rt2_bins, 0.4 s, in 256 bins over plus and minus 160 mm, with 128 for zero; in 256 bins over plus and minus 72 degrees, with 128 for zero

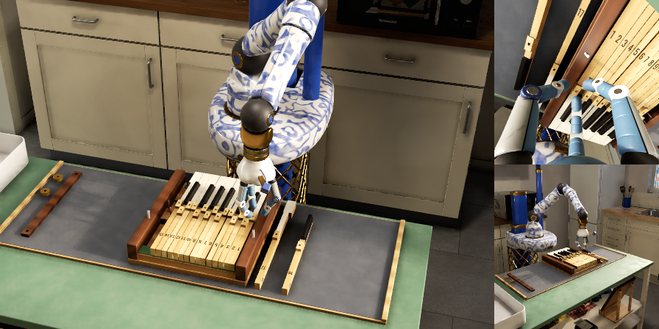R 509 136 115, 4 1 -100, -1 -100 -1, 24, tips 0 -21 147, 17 10 147, -18 10 146. Base. Camera 1909 507 1197, -80 -23 -55, -27 96 1

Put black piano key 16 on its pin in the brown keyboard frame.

0 135 198 119 127 132 128 210 128 128 128 128 128 128 128 128 128 128 128 128
